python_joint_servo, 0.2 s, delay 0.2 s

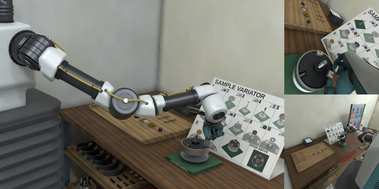R joints 42 45 50 66 -80 -62, 514 -553 80, 2 1 -100, 83 56 2, 15, tips 17 26 106, 18 68 108, 7 44 74, -10 40 66, -21 39 59. Torso joints 398. Base. Camera -697 -1370 761, 68 66 -32, 71 -71 4
arm.servo_j([0.733, 0.793, 0.865, 1.158, -1.404, -1.083])
arm.gripper.move(0.015)
arm.move_thumb(0.017, 0.026, 0.106)
arm.move_index(0.018, 0.068, 0.108)
arm.move_middle(0.007, 0.044, 0.074)
arm.move_ring(-0.010, 0.040, 0.066)
arm.move_little(-0.021, 0.039, 0.059)
torso.move(0.398)
base.move(0.000, 0.000, 0.000)

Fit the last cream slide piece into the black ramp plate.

arm.servo_j([0.596, 0.815, 1.236, 1.166, -1.425, -0.765])
arm.move_thumb(0.017, 0.025, 0.106)
arm.move_middle(0.007, 0.044, 0.075)
